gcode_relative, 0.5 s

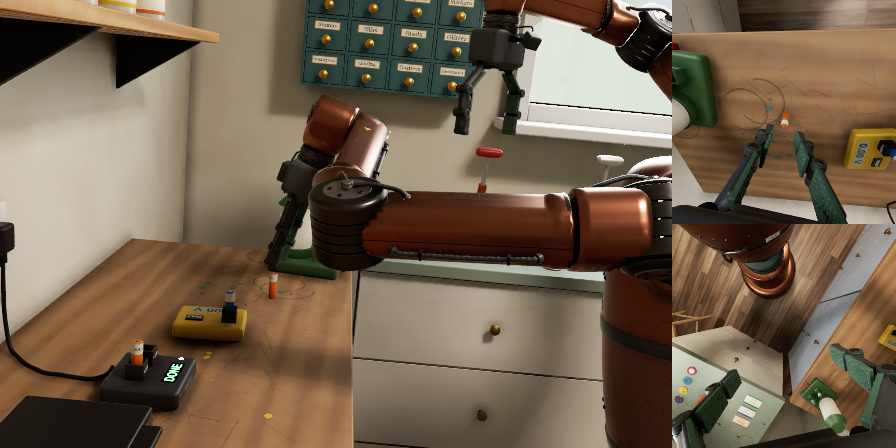R 510 13 342, 0 0 -100, 0 100 0, 138. L 745 281 92, 26 14 -96, -50 87 0, 36. Camera -209 1097 444, 69 -69 -22, -69 -72 9

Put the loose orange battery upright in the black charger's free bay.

T1 G91 G1 X0.0 Y0.1 Z0.0
T2 G91 G1 X0.9 Y-0.6 Z-26.0
